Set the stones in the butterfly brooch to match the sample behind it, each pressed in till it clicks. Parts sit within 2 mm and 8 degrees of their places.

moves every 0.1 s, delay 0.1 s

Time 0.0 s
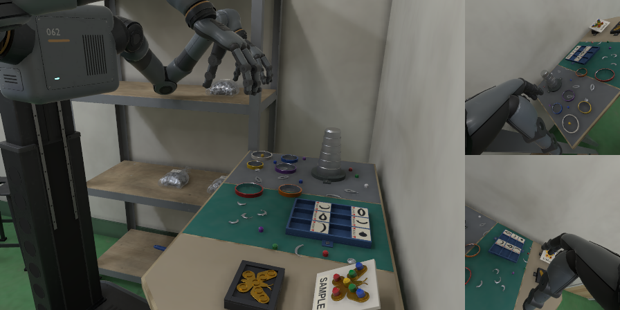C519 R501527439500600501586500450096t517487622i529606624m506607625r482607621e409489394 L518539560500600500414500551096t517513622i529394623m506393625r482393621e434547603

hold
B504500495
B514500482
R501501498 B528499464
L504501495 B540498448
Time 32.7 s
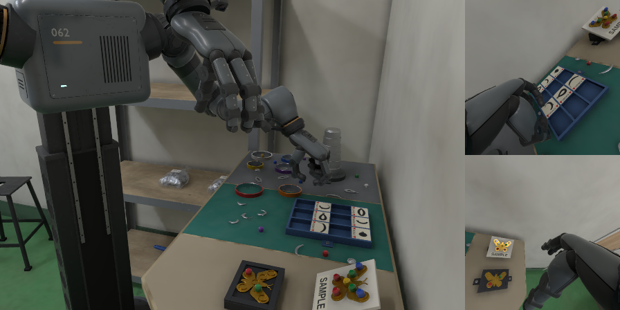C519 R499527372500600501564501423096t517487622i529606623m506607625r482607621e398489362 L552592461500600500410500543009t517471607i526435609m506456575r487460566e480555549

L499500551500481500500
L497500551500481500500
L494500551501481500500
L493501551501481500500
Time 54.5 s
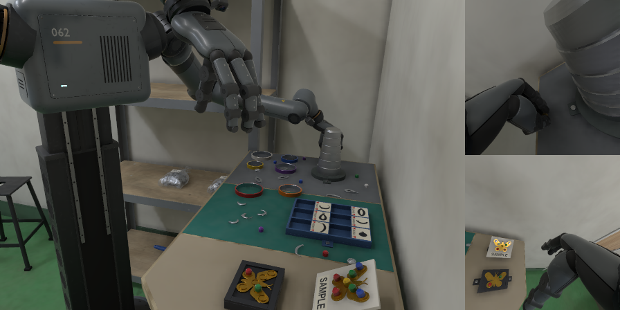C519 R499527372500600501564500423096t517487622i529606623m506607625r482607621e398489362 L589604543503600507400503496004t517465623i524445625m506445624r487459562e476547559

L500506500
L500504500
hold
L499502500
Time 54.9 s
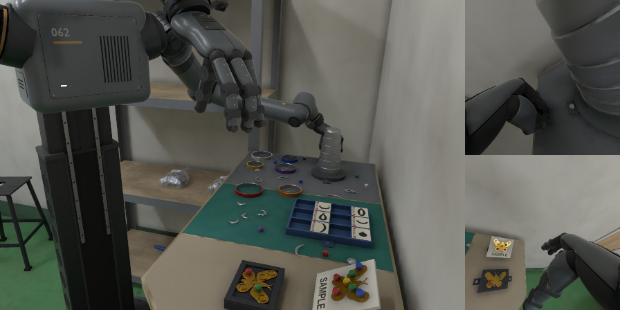C519 R499527373500600501564500423096t517487622i529606623m506607625r482607621e398489362 L589606543503600507400503496004t517465623i524445625m506445624r487459562e476548559

hold
hold
Lt500499500i500501500m500501500
L500501500t500501500i500501500m500501500
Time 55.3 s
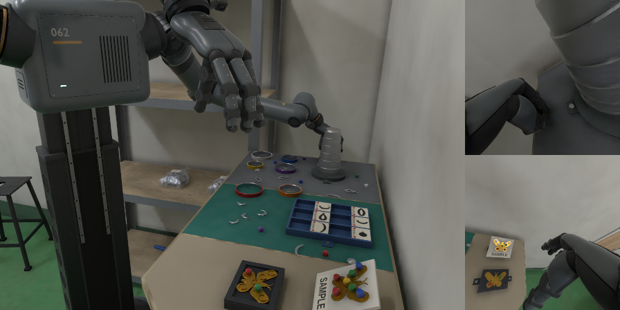C519 R499527372500600501564500423096t517487622i529606623m506607625r482607621e398489362 L589606543503600507400503496004t516465623i524445625m506444625r487459562e476548559

Li500499500m500499500
L500500501t500502500i500498500m500498500
L499498501t500503500i500497500m500497500e500496503
L499495500t500504500i500496500m500497500
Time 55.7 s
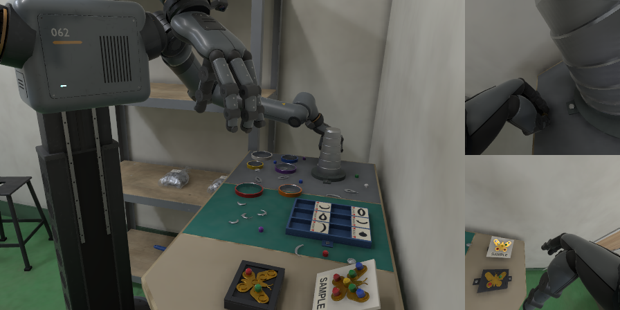C519 R499527372500600501564500423096t517487622i529606623m506607625r482607621e398489362 L589606543503600507400503496006t516466623i524445625m506443625r487459562e476548559

L500491500i501494500m500495500r500500501
L500489500t501500500r500501502
L499488499r500501503
L496489499t500499500r500501503
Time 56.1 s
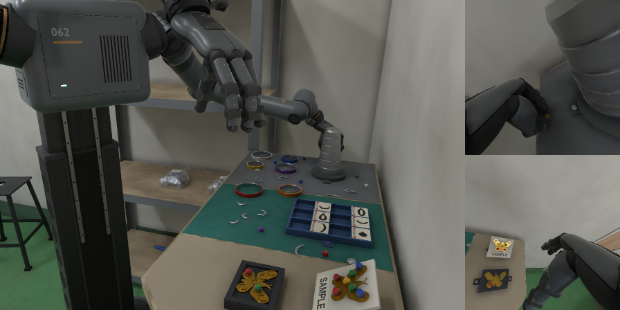C519 R499527373500600501564500423096t517487622i529606623m506607625r482607621e398489362 L589603543503600507400503496014t516469623i525439625m506438625r487459563e476546560

L487491499r500500502
L476494499
L464496498
L455498497
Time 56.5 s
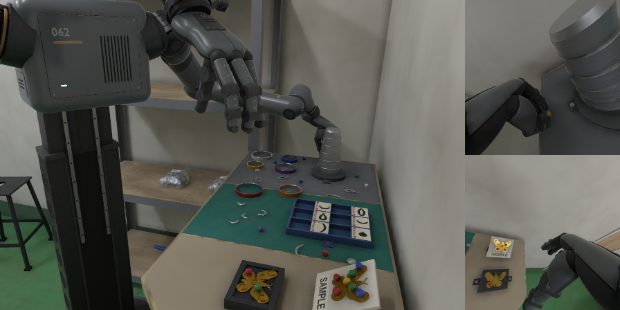C519 R499528372500600501564501423096t517487622i529606623m506607625r482607621e398489362 L582599543503600507400503496015t517469623i525438625m506437625r487460566e467545564

L448500495
L446500495e450494506
L447501495e451491503
L450501494e451498494
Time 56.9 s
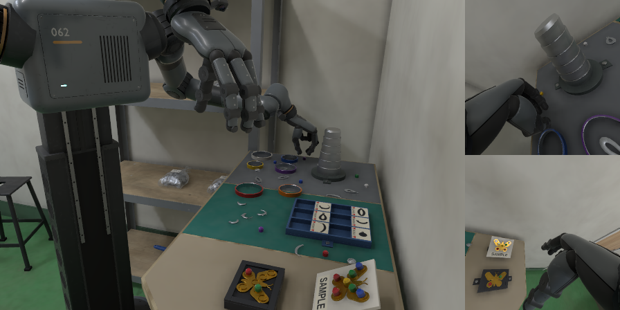C519 R499528373500600501564501423096t517487622i529606623m506607625r482607621e398489362 L560599541503600507400504496015t517469623i525438625m506437625r487460566e446543566

L457501495e454508482
L466502496e462513476
L477504497e474508482
L487506498
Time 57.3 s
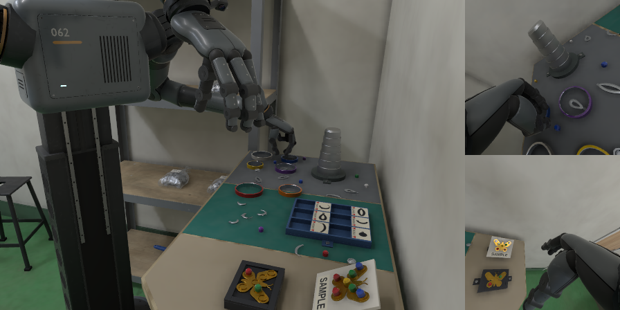C519 R499527372500600501564500423096t517487622i529606623m506607625r482607621e398489362 L543599540504600507400504496015t516469623i525438625m506437625r487460566e429547558

L494505499
L498503500
hold
L500501501501500500500
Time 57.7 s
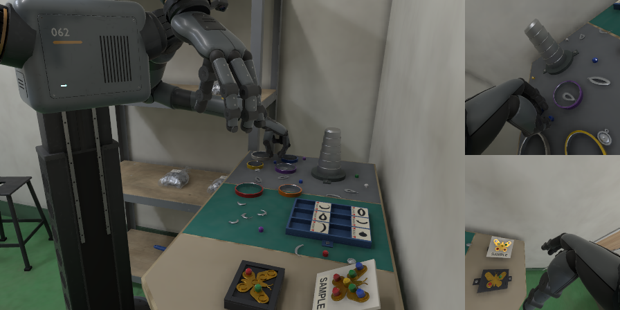C519 R499527373500600501564500423096t517487622i529606623m506607625r482607621e398489362 L540601539503600507400503496015t516469623i525438625m506437625r487460566e427547557

hold
hold
hold
L500501499
L499503499
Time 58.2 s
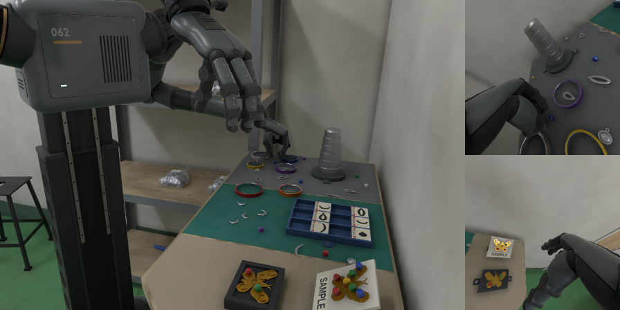C519 R499527372500600501564500423096t517487622i529606623m506607625r482607621e398489362 L540601539503600507400503496015t516469623i525438625m506437625r487460566e428547557

L499506500
L500507500
L500508500
L500508500
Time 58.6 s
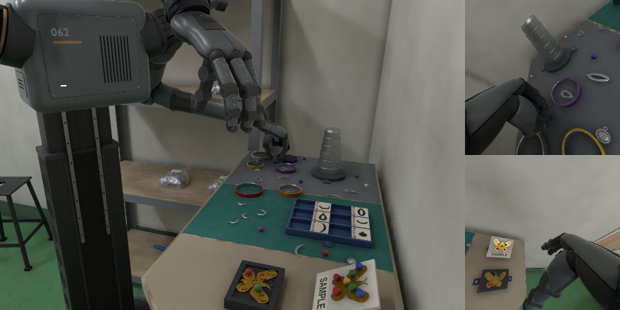C519 R499527372500600501564500423096t517487622i529606623m506607625r482607621e398489362 L540604539503600507400503496015t516469623i525438625m506437625r487460566e427547556

L500507500
L500506500
L500504500
L499503500
